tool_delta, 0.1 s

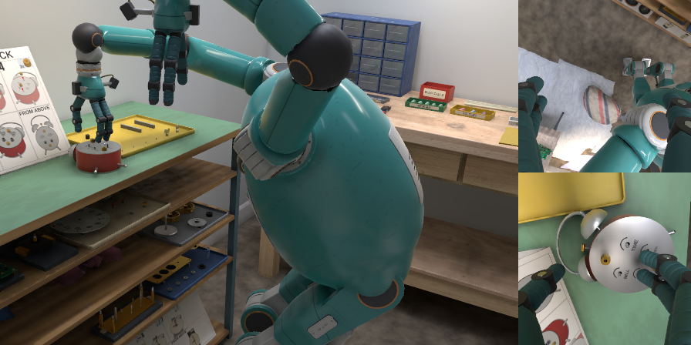R -399 474 1475, -1 100 0, 78 1 -63, 81, tips 0 -54 146, 12 45 147, -12 44 146. L -130 231 991, 0 100 0, 11 0 99, 126, tips 0 75 145, 12 -74 147, -12 -74 147. Base. Camera 559, 2 36 93, 100 -6 0

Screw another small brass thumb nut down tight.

R499501499500500468483t500508500i500488500m500488500 L500500500 B500500500
